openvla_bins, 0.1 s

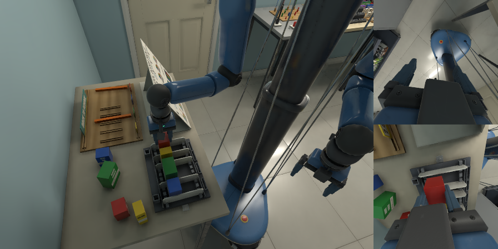R -93 58 805, -3 66 75, 96 -19 20, 43. L 399 183 662, -3 65 76, -76 -50 41, 94. Base. Camera 762, 3 -65 -76

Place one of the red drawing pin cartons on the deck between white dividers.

128 128 129 128 128 128 110 128 128 128 128 128 128 255 128 128 128
